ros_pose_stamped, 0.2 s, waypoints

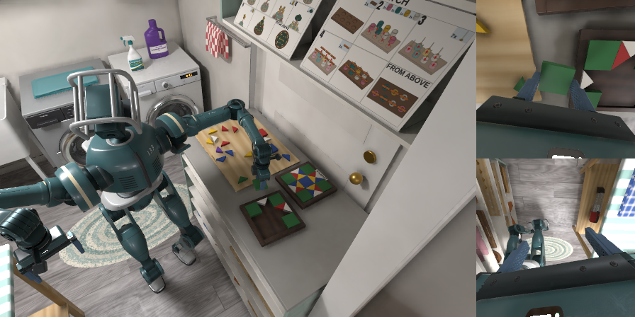R 307 -370 314, 0 0 -100, 0 -100 0, 110. L 393 416 72, -1 1 -100, 85 -52 -1, 59. Base. Camera 912 -261 1099, -49 50 -72, 71 70 0
right_pose: {position: {x: 0.3069, y: -0.3695, z: 0.3136}, orientation: {x: 1.000, y: 0.000, z: 0.000, w: 0.001}}
right_gripper: {position: 0.1100}
left_pose: {position: {x: 0.3929, y: 0.4163, z: 0.0722}, orientation: {x: -0.873, y: -0.488, z: 0.004, w: 0.006}}
left_gripper: {position: 0.0593}
base: {forward: 0.0000, left: 0.0000, turn_left: 0.000}

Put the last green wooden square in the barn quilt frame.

right_pose: {position: {x: 0.3071, y: -0.3695, z: 0.3135}, orientation: {x: 1.000, y: 0.000, z: 0.000, w: 0.001}}
left_pose: {position: {x: 0.4357, y: 0.3800, z: 0.0722}, orientation: {x: -0.862, y: -0.507, z: 0.003, w: 0.002}}
left_gripper: {position: 0.0572}
base: {forward: -0.0001, left: 0.0000, turn_left: 0.000}
